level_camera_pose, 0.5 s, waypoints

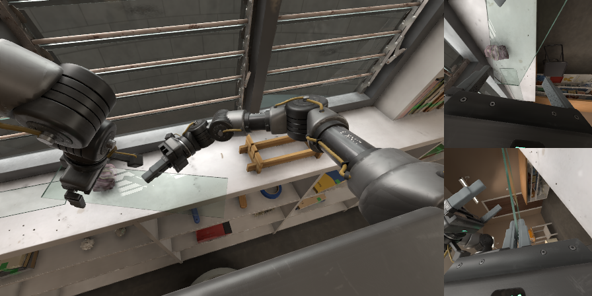R -211 464 269, -70 12 -70, 6 99 11, 5. L -317 405 226, -45 89 9, -11 5 -99, 110. Base. Camera 613, 0 78 63, 100 0 0
R447616317430512430506599511005 L421601307455589509489505401110 B500500500

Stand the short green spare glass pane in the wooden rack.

R477611331435534432500589545000 L386609307454589503499503400110
